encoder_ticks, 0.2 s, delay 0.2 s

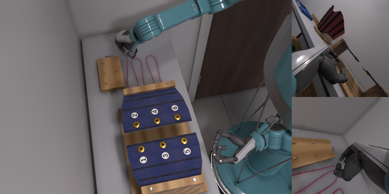R joints 36 35 -30 85 7 -88 77, 547 -403 805, 0 0 -100, 53 -85 0, 4, tips 18 32 106, 18 60 108, 6 44 74. L joints -12 3 -43 86 57 56 32, 373 37 822, 83 -54 10, -54 -84 0, 15, tips 18 -26 107, 17 -68 107, 6 -43 75. Torso joints 304. Base. Camera 636 326 1674, -11 -51 -85, -97 25 -3
2457,2450,1712,3018,2125,1048,2929,4,18,32,106,18,60,108,6,44,74,1911,2087,1557,3025,2698,2679,2417,15,18,-26,107,17,-68,107,6,-43,75,304,0,0,2048

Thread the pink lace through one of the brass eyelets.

2445,2433,1704,2971,2106,1097,2940,2,17,34,106,18,60,108,6,44,75,1911,2088,1557,3025,2698,2679,2417,15,18,-26,106,17,-68,107,6,-44,75,304,0,0,2048
